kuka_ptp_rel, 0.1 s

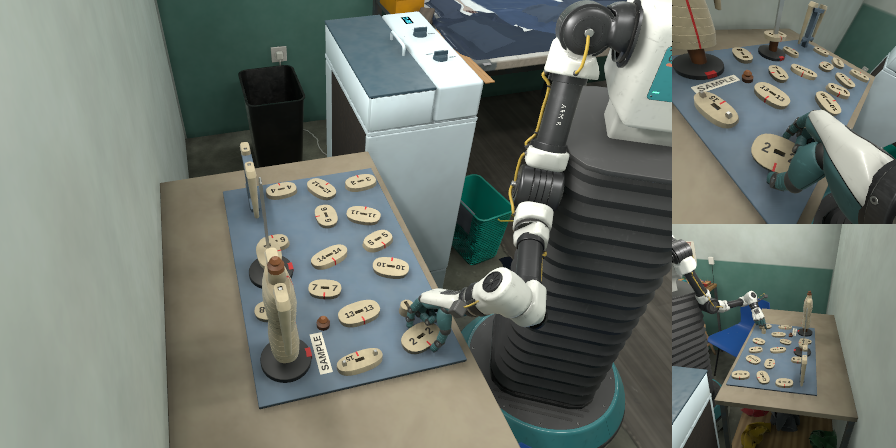R joints 16 3 69 -38 -95 134, 433 -383 25, 27 -21 -94, -61 -79 0, 38, tips 15 10 125, 15 83 125, 6 43 74, -10 40 66, -21 39 59. Torso joints 457. Base. Camera 1146 -376 979, -71 -19 -68, -26 96 0

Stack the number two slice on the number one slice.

PTP_REL {A1 0.05, A2 0.00, A3 -0.15, A4 0.00, A5 0.08, A6 0.06}
GRIP(20.5)
